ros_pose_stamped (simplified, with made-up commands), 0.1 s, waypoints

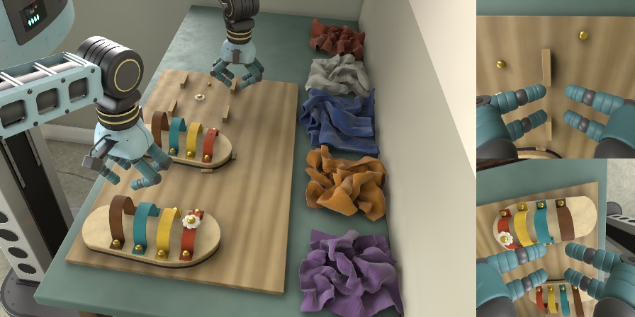R 344 -239 141, 0 -1 -100, -98 18 0, 20, tips 19 -18 109, 19 18 109, -19 18 109, -19 -18 109. L 460 224 45, 0 -1 -100, 100 -1 0, 20, tips 18 18 109, 19 -18 109, -19 -18 109, -19 18 109. Base. Camera 569 -697 663, -7 72 -69, 99 14 4
right_pose: {position: {x: 0.3435, y: -0.2388, z: 0.1407}, orientation: {x: 0.641, y: -0.767, z: 0.004, w: 0.003}}
right_gripper: {position: 0.0198}
right_thumb: {thumb_x: 0.0186, thumb_y: -0.0180, thumb_z: 0.1088}
right_index: {index_x: 0.0186, index_y: 0.0180, index_z: 0.1090}
right_middle: {middle_x: -0.0186, middle_y: 0.0179, middle_z: 0.1088}
right_ring: {ring_x: -0.0186, ring_y: -0.0180, ring_z: 0.1088}
left_pose: {position: {x: 0.4603, y: 0.2235, z: 0.0453}, orientation: {x: 0.710, y: 0.704, z: -0.002, w: 0.002}}
left_gripper: {position: 0.0196}
left_thumb: {thumb_x: 0.0184, thumb_y: 0.0177, thumb_z: 0.1092}
left_index: {index_x: 0.0186, index_y: -0.0181, index_z: 0.1091}
left_middle: {middle_x: -0.0186, middle_y: -0.0180, middle_z: 0.1093}
left_ring: {ring_x: -0.0186, ring_y: 0.0176, ring_z: 0.1093}
base: {forward: 0.0000, left: 0.0000, turn_left: 0.000}

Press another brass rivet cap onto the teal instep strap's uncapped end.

right_pose: {position: {x: 0.3435, y: -0.2389, z: 0.1405}, orientation: {x: 0.641, y: -0.767, z: 0.005, w: 0.003}}
right_gripper: {position: 0.0197}
right_index: {index_x: 0.0186, index_y: 0.0176, index_z: 0.1088}
right_middle: {middle_x: -0.0186, middle_y: 0.0171, middle_z: 0.1088}
right_ring: {ring_x: -0.0186, ring_y: -0.0172, ring_z: 0.1088}
left_pose: {position: {x: 0.4941, y: 0.3126, z: 0.0338}, orientation: {x: 0.710, y: 0.704, z: 0.002, w: 0.000}}
left_gripper: {position: 0.0206}
left_thumb: {thumb_x: 0.0185, thumb_y: 0.0180, thumb_z: 0.1094}
left_index: {index_x: 0.0186, index_y: -0.0177, index_z: 0.1091}
left_middle: {middle_x: -0.0186, middle_y: -0.0184, middle_z: 0.1091}
left_ring: {ring_x: -0.0186, ring_y: 0.0172, ring_z: 0.1094}
base: {forward: 0.0000, left: 0.0001, turn_left: 0.000}
